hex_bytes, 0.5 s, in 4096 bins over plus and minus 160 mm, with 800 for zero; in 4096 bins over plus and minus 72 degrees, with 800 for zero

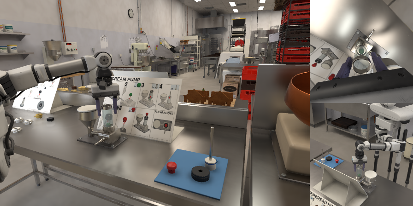R -215 261 814, 0 100 0, -92 0 -39, 58. Camera 405, -1 27 96, 100 3 0

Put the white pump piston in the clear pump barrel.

80180070C800800800798
